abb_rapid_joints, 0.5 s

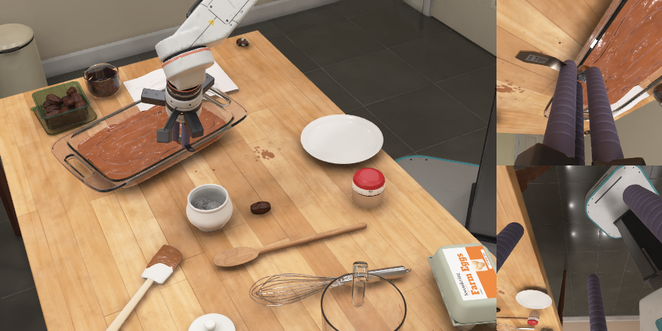R joints 124 21 77 113 91 94 -123, 434 41 251, 0 0 -100, 0 -100 0, 116. L joints 124 43 -42 54 63 -83 55, 529 773 106, 25 -24 -94, 95 25 19, 14. Torso joints 787. Camera -8 1716 892, 30 -72 -63, -94 -35 -5
T_ROB_R: MoveAbsJ [124.0,21.0,76.9,113.1,91.3,93.9,-122.7], vmax, fine, tool0;
T_ROB_R: g_MoveTo 116.0;
T_ROB_L: MoveAbsJ [124.0,42.6,-42.3,53.7,62.5,-83.2,54.9], vmax, fine, tool0;
T_ROB_L: g_MoveTo 14.4;
Set_torso [786.9];

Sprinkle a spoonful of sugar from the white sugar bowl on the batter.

T_ROB_R: MoveAbsJ [124.1,21.0,77.0,113.1,91.4,94.0,-122.8], vmax, fine, tool0;
T_ROB_L: MoveAbsJ [118.8,29.4,-42.9,55.1,58.7,-81.0,53.5], vmax, fine, tool0;
T_ROB_L: g_MoveTo 0.0;
Set_torso [785.9];
